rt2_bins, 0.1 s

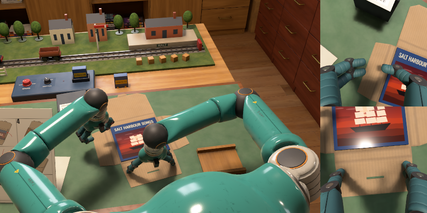R 450 -19 17, 34 -4 -94, -6 -100 2, 126, tips 0 -76 145, 12 74 147, -12 76 146. L 619 128 58, 35 4 -94, 28 -96 6, 31, tips 0 24 130, 12 -24 131, -12 -23 131. Base. Camera -270 212 920, 72 -26 -65, -35 -94 0

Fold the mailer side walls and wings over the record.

0 126 128 128 128 128 125 14 128 128 128 128 128 128 128 128 128 128 128 128 128 128 128 192 128 128 128 128 128 128 128 128 128 128 128 128
